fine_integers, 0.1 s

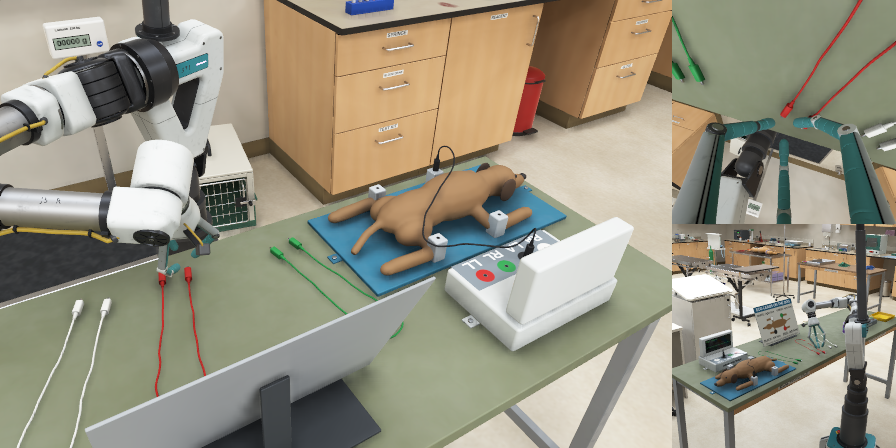R 306 -258 59, -36 30 -88, -65 -76 0, 32, tips 0 -22 200, 20 12 200, -19 11 200. Base. Camera 987 -772 728, -45 67 -59, 82 57 3
30626,-25836,5901,-27190,9949,6840,3231,0,-2239,19964,1962,1164,19988,-1945,1124,19993,0,0,0

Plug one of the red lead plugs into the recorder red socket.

30561,-25883,3197,-27240,9831,6868,3196,0,-2284,19946,1958,1155,19993,-1943,1114,19998,22,-20,0
